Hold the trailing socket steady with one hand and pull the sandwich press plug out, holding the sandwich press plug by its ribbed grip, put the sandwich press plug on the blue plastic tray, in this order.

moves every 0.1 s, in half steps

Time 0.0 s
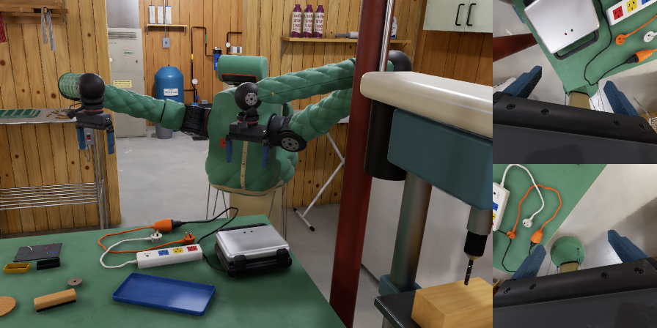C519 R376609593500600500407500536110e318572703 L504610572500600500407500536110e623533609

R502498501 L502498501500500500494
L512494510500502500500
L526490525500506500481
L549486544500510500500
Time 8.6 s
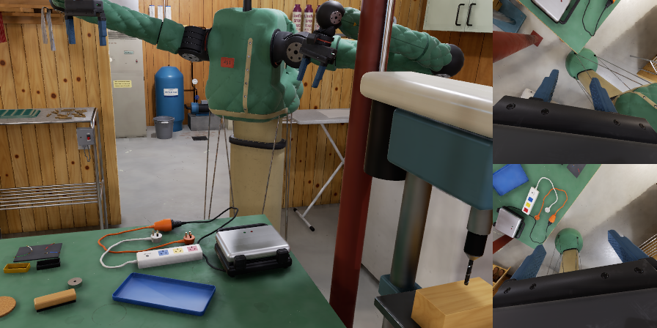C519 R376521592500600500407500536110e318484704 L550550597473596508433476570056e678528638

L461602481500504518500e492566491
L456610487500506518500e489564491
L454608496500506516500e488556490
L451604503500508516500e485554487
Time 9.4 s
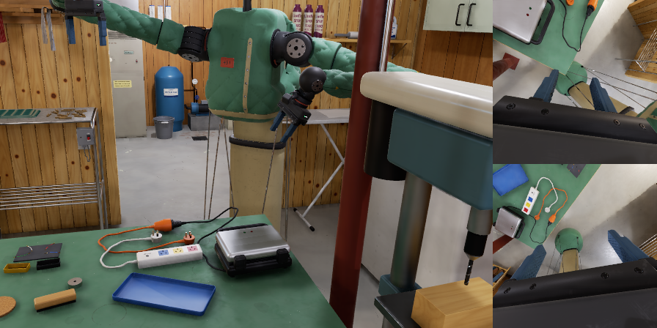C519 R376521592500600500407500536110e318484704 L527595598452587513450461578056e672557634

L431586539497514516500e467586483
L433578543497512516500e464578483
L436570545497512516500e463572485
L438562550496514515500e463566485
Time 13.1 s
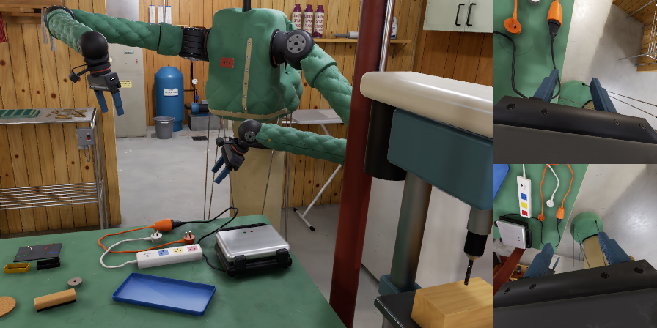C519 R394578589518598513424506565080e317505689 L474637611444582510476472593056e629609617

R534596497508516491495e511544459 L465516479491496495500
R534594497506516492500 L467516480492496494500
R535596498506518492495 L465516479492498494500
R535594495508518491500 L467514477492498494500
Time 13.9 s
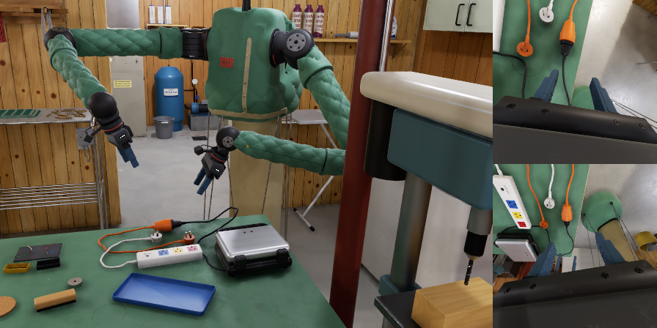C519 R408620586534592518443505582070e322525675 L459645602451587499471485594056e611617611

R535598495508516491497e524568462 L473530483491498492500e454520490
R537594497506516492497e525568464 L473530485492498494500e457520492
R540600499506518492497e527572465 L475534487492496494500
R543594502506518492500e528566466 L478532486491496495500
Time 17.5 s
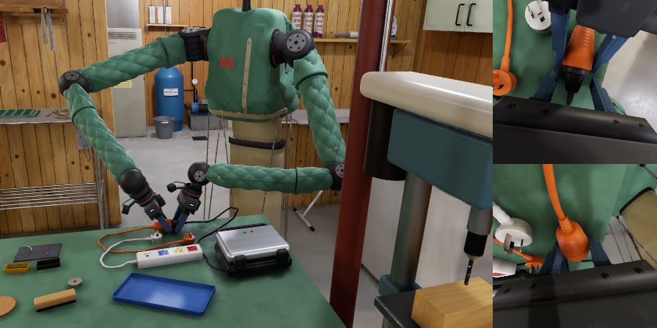C519 R436679592550585517467500594044e337563661 L441680594460591487467499594056e588631615

R502498501500500500490
R502498501500500500490 L502496501499500502460
R502498501500500500490 L502498501499500502460
L502498501500500500460
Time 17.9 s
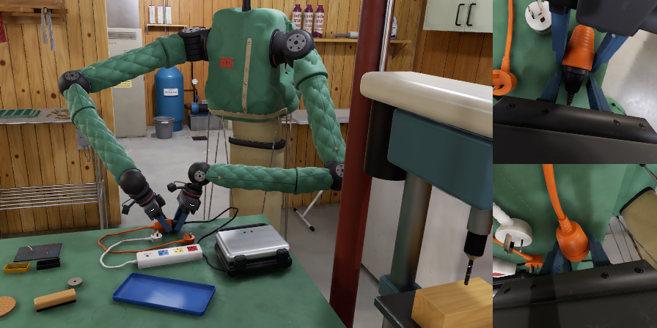C519 R436679592550585518467500594044e337563661 L441680594460590486467500594032e589631615

L502498501500500500467
hold
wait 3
L505496504
L510496506
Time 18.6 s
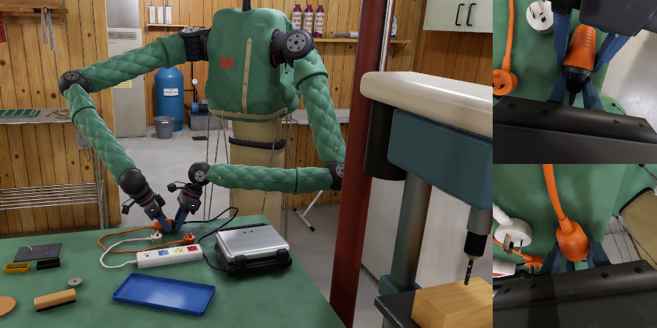C519 R436679592550585518467500594044e337563661 L441680594460591486467500594027e589631615

L514498509
L514498509
R496498499499502502500 L512498507
hold
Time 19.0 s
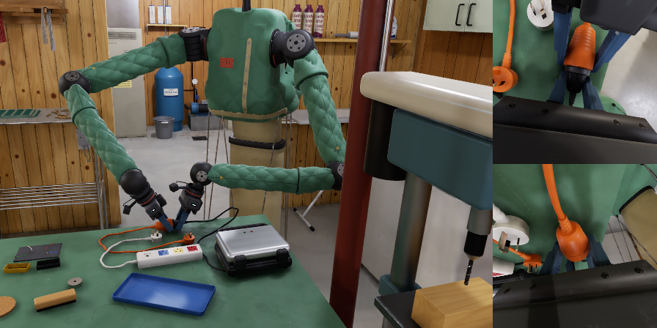C519 R437679592551584518467500594044e337563661 L442680594459590486467500594027e590631616

hold
L504498517501494498500
L502498525501490498500
L506498515501498498500
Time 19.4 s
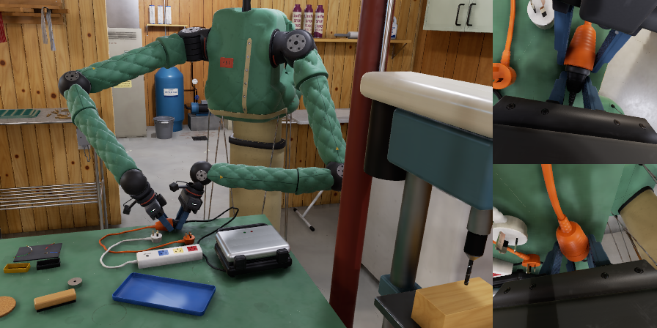C519 R437679593550584519466499594044e337563661 L442680595460590484463500593027e590632617

L511498499501510498500
L517498486501516498500
L517498483501516498500
L514498496501504498500
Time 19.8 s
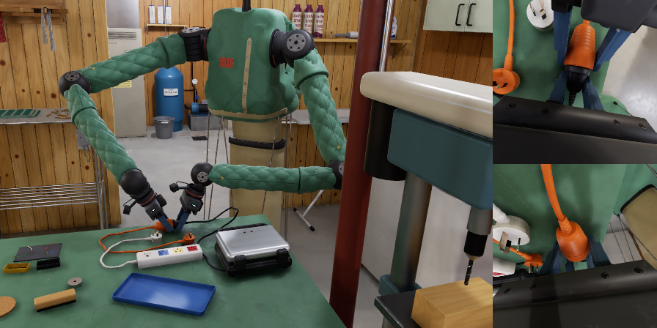C519 R437679592551584517468500595044e337563661 L443680593458590488472499596026e591629614

L507498514500490497500
L504498527500482497500
L501498530501486498500e487512513
L506498515501498498500
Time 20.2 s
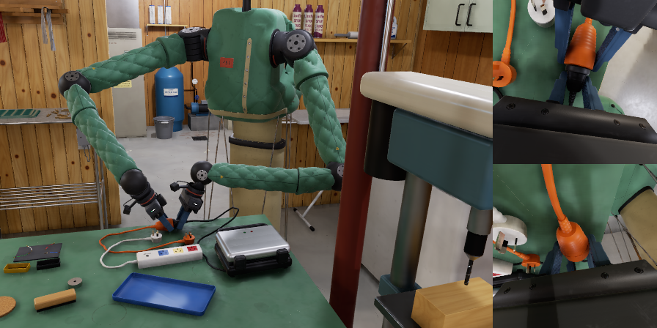C519 R437679593551584519466499594044e337563661 L443679595460590484463500593026e590632617

L510498498501510498500
L516498484501516498500
L517498483501516498500
L513498497501504498500
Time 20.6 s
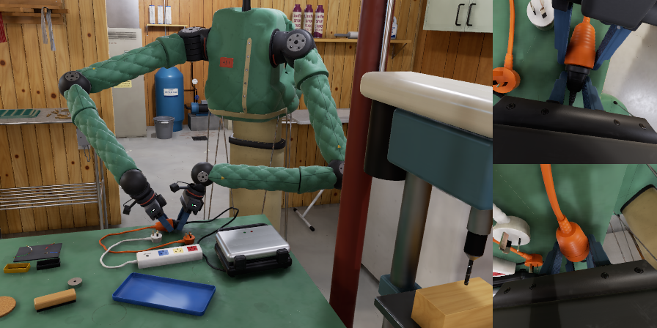C519 R437679591551584517468500595044e337563661 L443680593458590488471500596026e592629614

L507498514501490498500
L504498527500482497500
L501498530500486497500
L504498514501498498500
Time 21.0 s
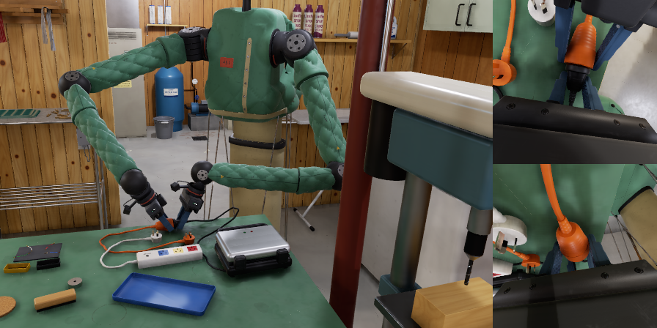C519 R437679593551584519466500594044e337563661 L443679596460590484463500593026e591631617

L510498498501510498500
L516498484501518498500
L518498481501516498500
L514498496501502498500
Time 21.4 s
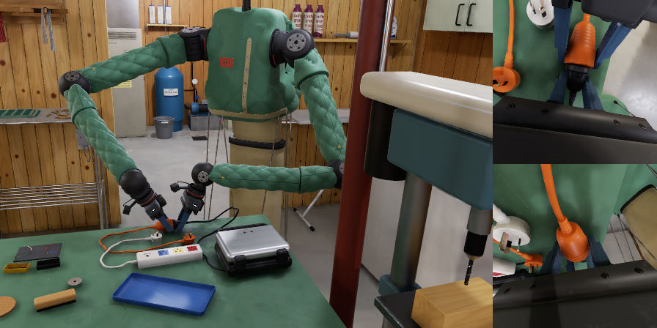C519 R437679591551584517468500595044e337563661 L444680593459590488472500596026e592628614

L507498514501490498500
L502498528500484497500
L501498530500486497500
L504498514501498498500
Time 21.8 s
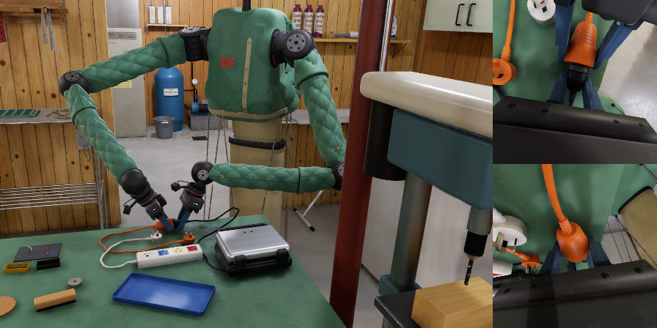C519 R437679593551584519466500594044e337563661 L444679596460590484463500593026e591631617

R493496489 L510498498501510498500
L516498484501516498500
L517498483501516498500
L514498496501504498500
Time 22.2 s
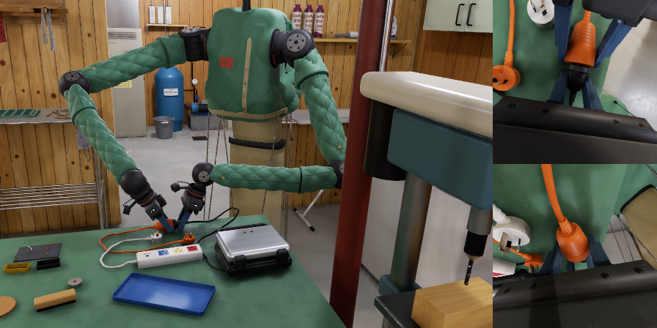C519 R437679591551584517468500595044e337563661 L444680594459590488472500596026e592629614

L507498514501490498500
L501498527500482497500
L500498528500486497500
L506498515501498498500
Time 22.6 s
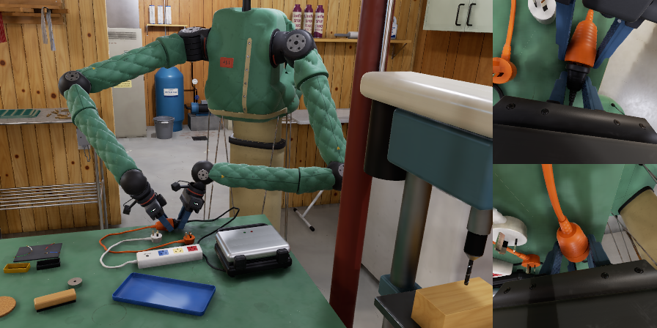C519 R436679593550584519466500594044e337563661 L444679596461590484463500593026e591631617

L513498497503512500500
L516498484503518500500e512474471
L517498483501516498500e509474471
L514498496498502499500e502492488
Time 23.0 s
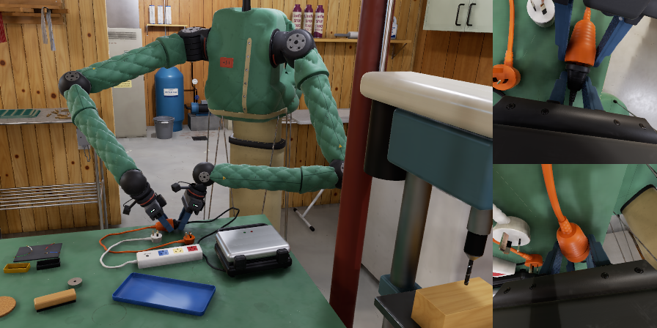C519 R437679591551584517468500595044e337563661 L445679594459590489472499596026e593628614

L507498514500490497500
L502498528500484497500
L501498530501486498500
L506498515501498498500
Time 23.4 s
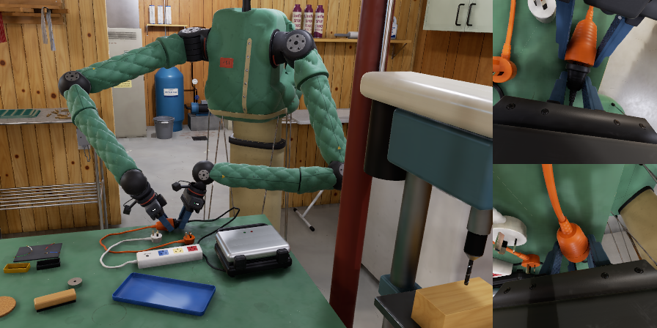C519 R437679593550584519466499594044e337563661 L444679596460590484463500593026e592631617

L511498496501510498500
L516498484501516498500
L518498481501516498500
L515498497501504498500
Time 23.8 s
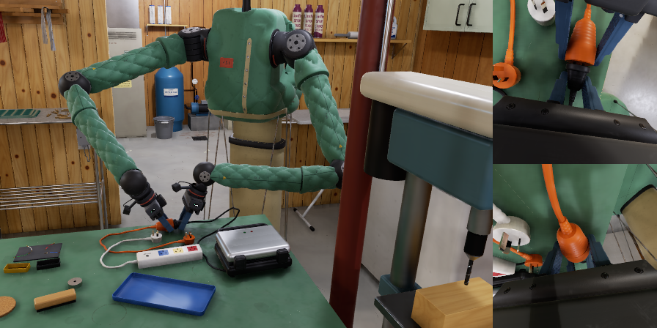C519 R437679591551584517468500595044e337564661 L445679594459590488472499596026e593628613

L511498515500490497500
L509498518
hold
L506498505500500500500
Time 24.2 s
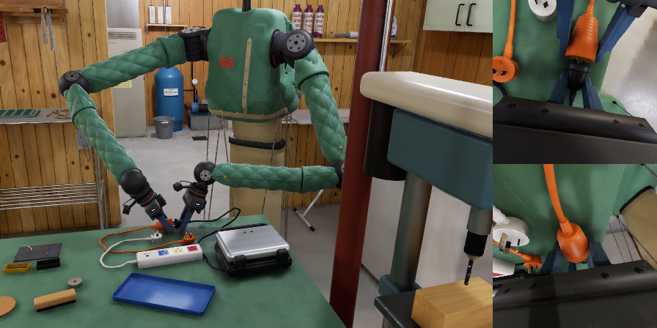C519 R436679592551585518467500594044e337563661 L446679595460591486467500594026e594629615

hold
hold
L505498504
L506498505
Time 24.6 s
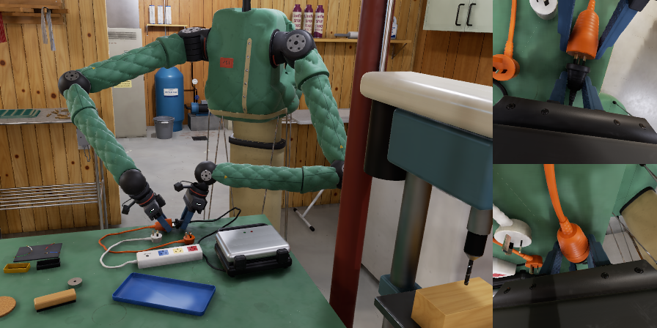C519 R436679592550585517467500595044e337563661 L447680596460590486467500594026e594629616

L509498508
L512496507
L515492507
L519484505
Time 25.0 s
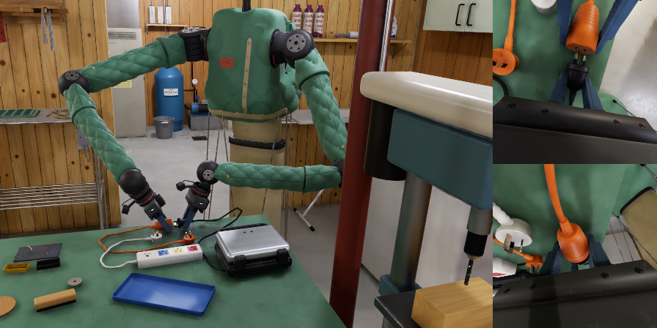C519 R436679592550585517467500595044e337563661 L449679597460590486467500594026e597629616

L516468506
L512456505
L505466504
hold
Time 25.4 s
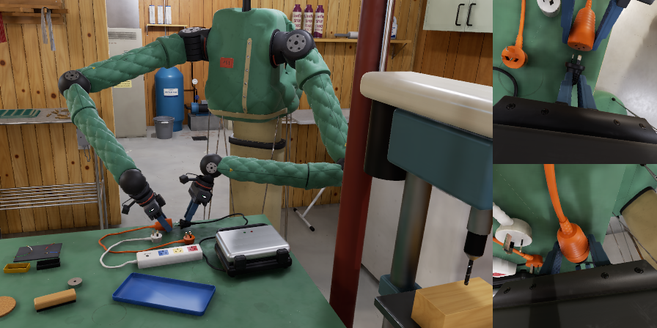C519 R436679592550585517468500595044e337563661 L451673597460590486467500594000e599627615

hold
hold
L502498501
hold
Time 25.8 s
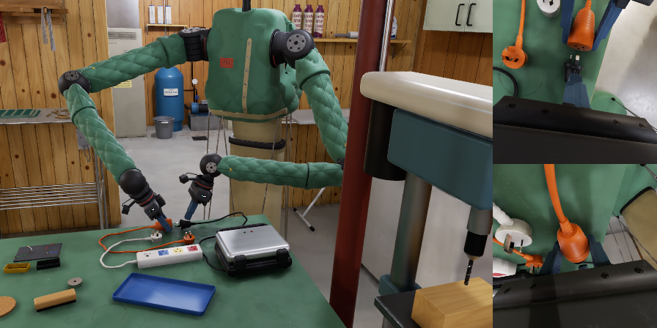C519 R436679592550585517467500595044e337563661 L451673597460590486467500594000e599627615

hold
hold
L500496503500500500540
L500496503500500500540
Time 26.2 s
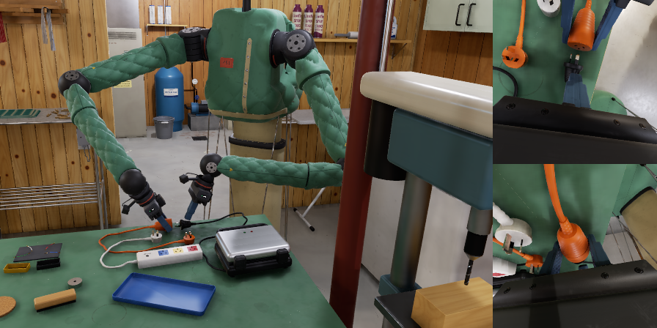C519 R436679592550585517467500595044e337563661 L451673597460591486467500594000e599627615

L502498501500500500540
L502498501500500500537
hold
hold
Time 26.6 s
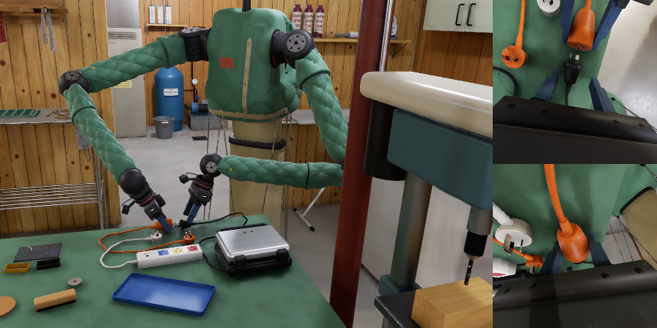C519 R436679592550585517467500595044e337563661 L451672597460591486467500594053e599627615

hold
hold
L497512497
L495528493500502500500
L497532495500504500500
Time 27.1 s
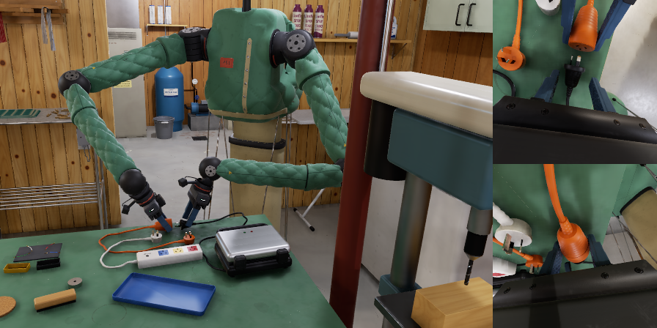C519 R436679592550585517467500595044e337563661 L450676596460591487468500595053e598628615

L498524496
L498516496
L498510499
L500504500
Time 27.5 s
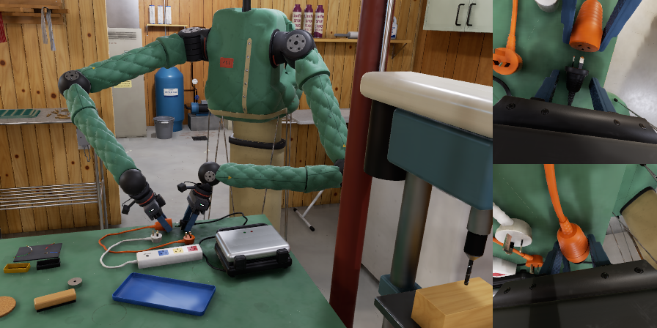C519 R436679592550585517467500595044e337563661 L450680596460591487469500595053e597628616

hold
hold
L502498501498502499460
L502498501498502499460
L502498501500500500460
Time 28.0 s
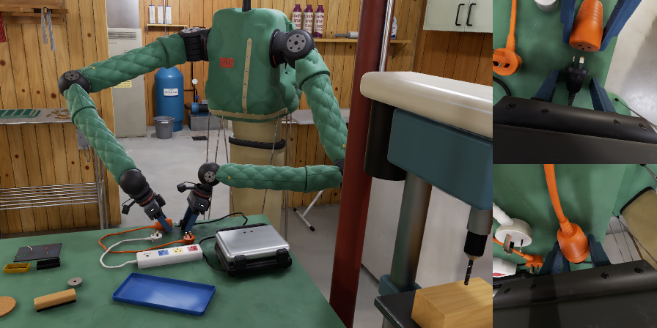C519 R436679592550585517467500595044e337563661 L450680595460591487470500595053e597628616

hold
L502498501500500500467
hold
hold
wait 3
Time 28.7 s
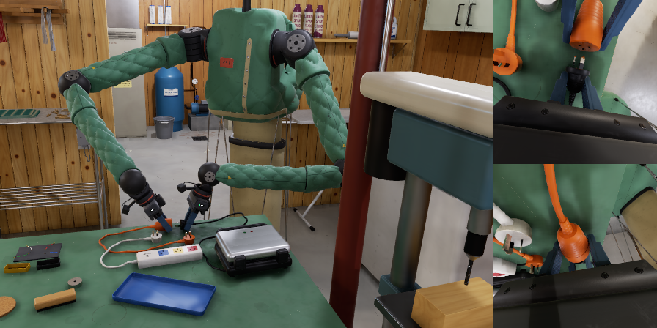C519 R436679592550585517467500595044e337563661 L450680595460591487469500595024e597628616

R502496501500500500524 L501484498500494500500
L504468493500488500500
L505450488500482500500
L507436485502478501500
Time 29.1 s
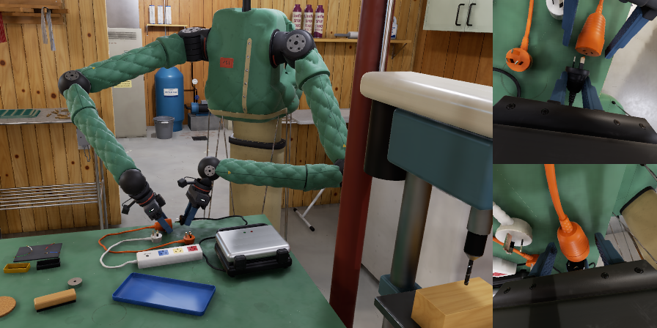C519 R436679591550585517467500595068e337563661 L450673593461591484460500592024e597628616

L510418479503472500500
R500496503 L512408473501466498500
R494486500 L512400471501462498500e474494478
R487474497 L510400472501462498500e471492476
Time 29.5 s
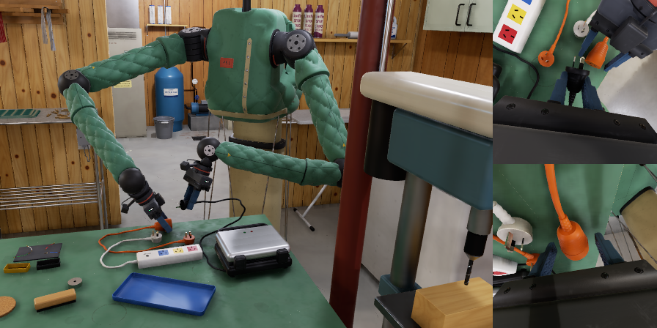C519 R435677591550585517468500595068e336562661 L453654588466591476439498579024e595628614

R477458494 L509400468503464500500
R468444491 L508404460503464500500
R459430489 L506420443501464498500
R451420490 L502436426501462498500
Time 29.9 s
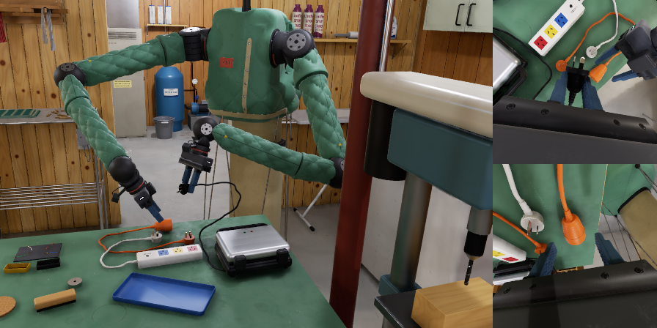C519 R427665589550585517468500595068e332556665 L454637577474592470421497561024e588626609

R447418495e474460525 L497460414501462498500
R442416498e473458529 L494476404501462498500
R438418505e472458534 L493490400500464500500
R439422511e473460535 L493494400500464500500
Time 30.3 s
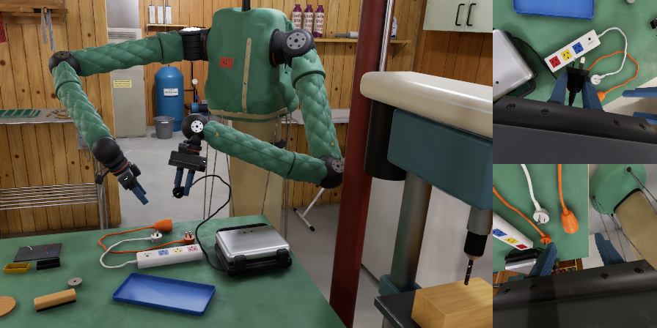C519 R414648589550585517468500595068e325546673 L452633557483592465407497537024e578624604

R437420510 L493498400502464501500
R440420510 L493496400502464501500
R439420511 L494498401501462498500e438482471
R437420510 L493498400501462498500e435476469
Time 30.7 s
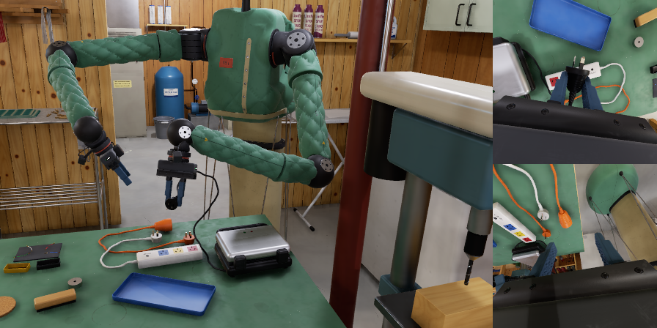C519 R401632591550585517468500595068e318537684 L450633535494593464401497510024e567622599

R439424511 L494496401500464500500e434476470
R440424510 L494496401500464500500e429476472
R448432509 L494498401500464500500e425470471
R458442507 L493500403500464500500e422466471
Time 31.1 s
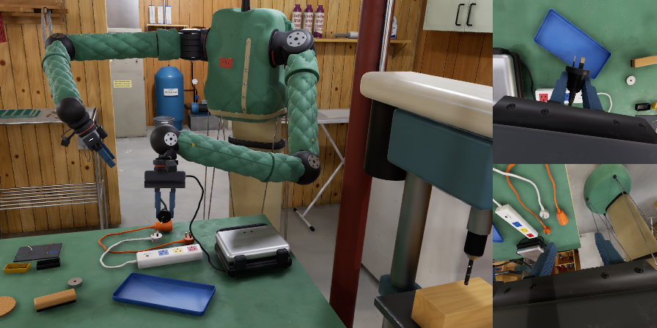C519 R388618593550585517468500595068e314530694 L448633514503594465401497484024e554617594

R469456506 L493514405500464500500e422466474
R478468505 L495532412500462500500e421468479
R491482505 L497556432500462500500
L500580456500464500500
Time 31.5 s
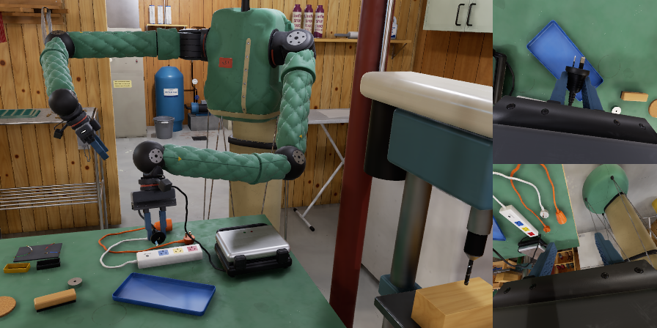C519 R384613594550585517468500595068e312527698 L446642498513594469410498457024e541612590

L503594481500464500500
L505596497500464500500
L505592504500466500500
L506584505500470500500e450500510
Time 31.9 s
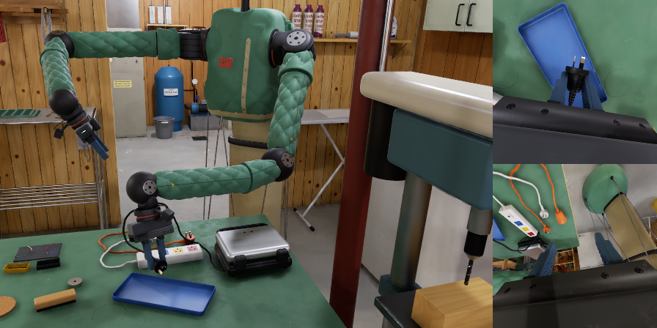C519 R384612594550585517467500595068e312527698 L446662496521594474423499436024e532615595

L503572505500474500500
L505564504502478501500
L503550505502482501500
R502496501 L505540504500484500500
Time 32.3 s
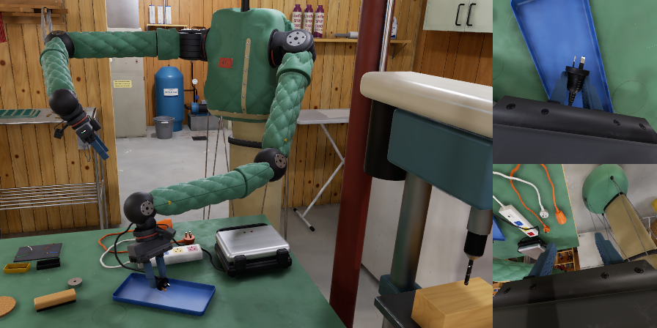C519 R384613594550585517467500595068e312527698 L447675497524595478434500425024e526616597

L503528503500488500500
L503518503500492500500
L503512503
L503506503500498500500
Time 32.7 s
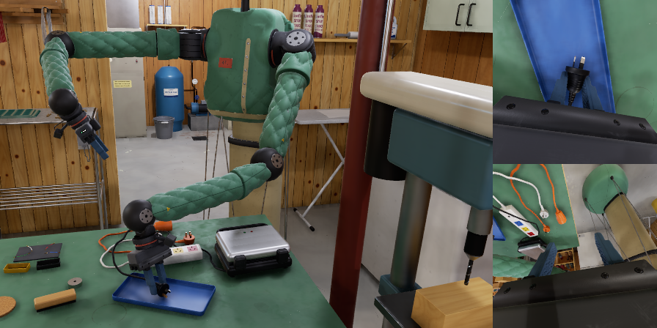C519 R384612594550585517467500595068e312527698 L447679497526594480438500422024e523616598

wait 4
L504496501
hold
L504496501
hold
hold
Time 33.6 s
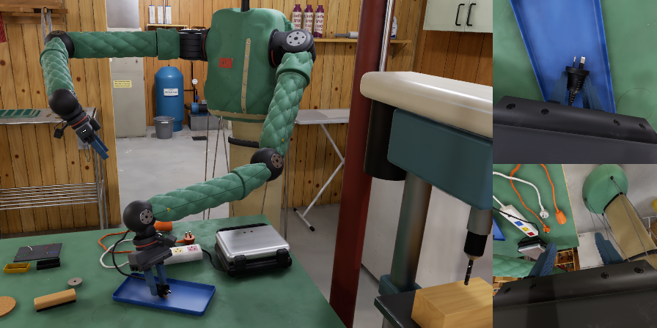C519 R384612594550585517467500595068e312527698 L447679497526595480438500421024e523616598

L503496500500500500510
L503496500500500500505
hold
hold
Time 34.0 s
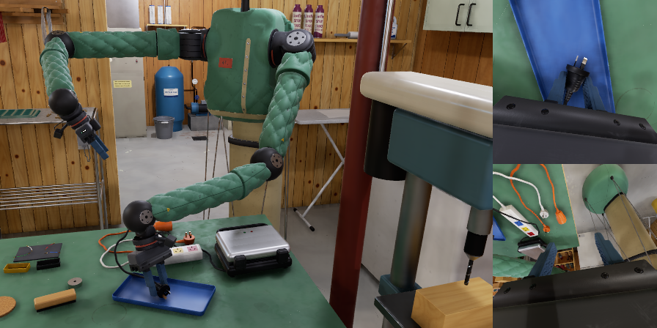C519 R384612594550585517467500595068e312527698 L447679497526594480438500421029e523616598

hold
hold
L503498503500500500507
hold
hold
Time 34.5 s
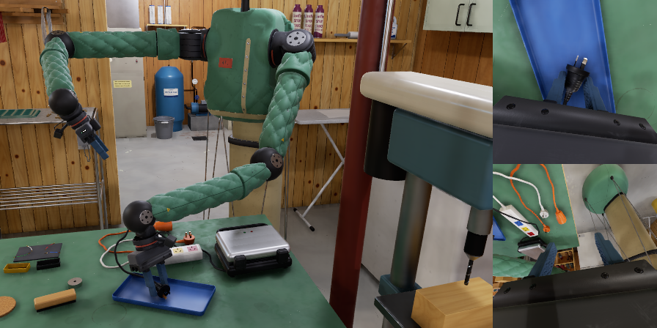C519 R384612594550585517467500595068e312527698 L447680497526594480438500421036e523616598

hold
L502496501499500502511
hold
L503496503
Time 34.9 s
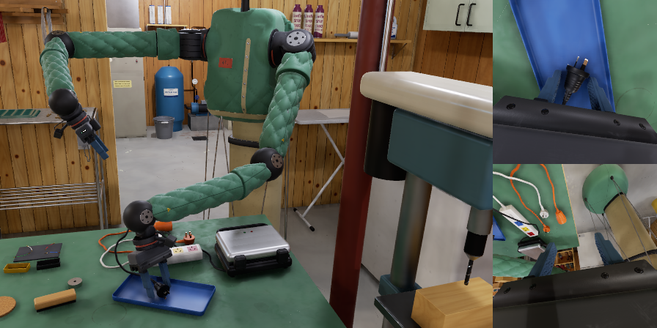C519 R384612594550585517467500595068e312527698 L447679497526594480438500421047e523616598

hold
L503490503500500500507
L502476501
L503458500
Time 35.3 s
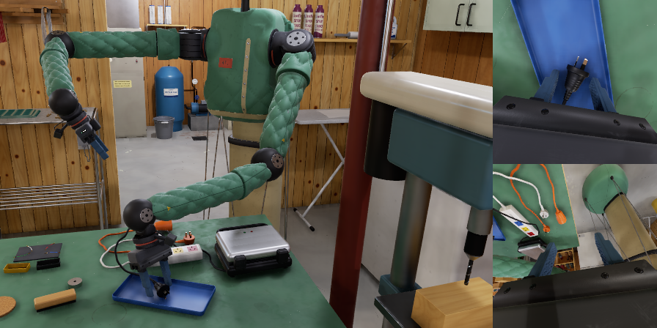C519 R384612594550585517467500595068e312527698 L447678497526594479438500421054e524616598

L504442501
L503426503500500500505e494474479
L503410503
L502400501
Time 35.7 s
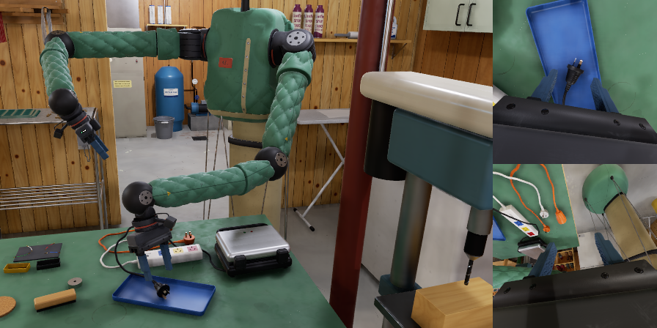C519 R384612594550585517467500595068e312527698 L447663497526594479438500422059e527614595

L502406501
L502414501
L503434500
L503460503
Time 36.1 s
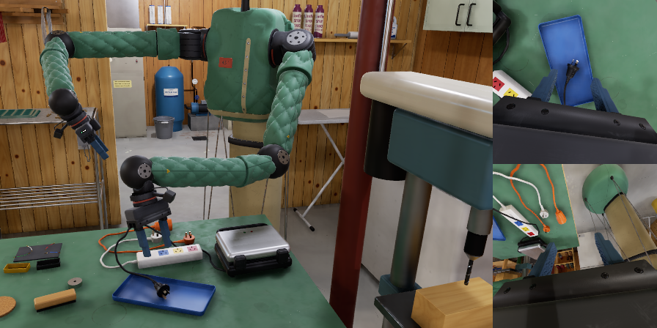C519 R384612594550585517467500595068e312527698 L447646497526594479438500421059e527611593

hold
hold
hold
L502496501
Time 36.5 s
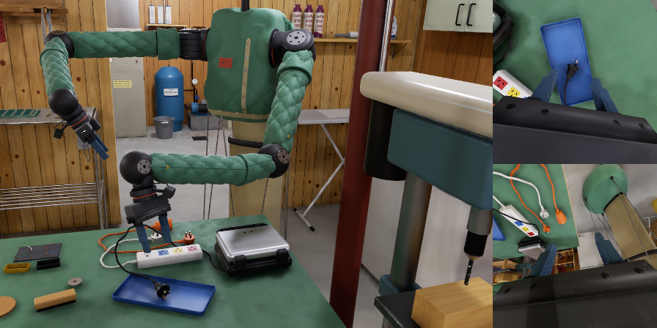C519 R384612593550585517467500595068e312527698 L447644497526594480438500421059e527611592

hold
hold
hold
hold
